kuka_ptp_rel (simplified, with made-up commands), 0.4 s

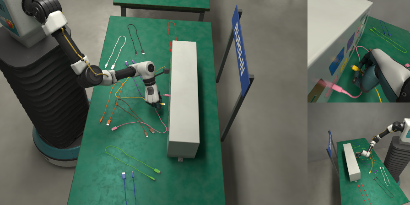R joints -13 44 77 7 -86 152, 221 -662 39, 21 -31 -93, -82 -57 1, 2, tips 20 33 106, 19 55 108, 7 46 63, -10 43 55, -22 42 50. Torso joints 439. Base. Camera -530 -1156 1344, 47 34 -82, 62 -79 3

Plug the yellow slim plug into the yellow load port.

PTP_REL {A1 4.56, A2 -0.82, A3 -5.73, A4 -1.07, A5 2.25, A6 -3.99}
GRIP(0.0)
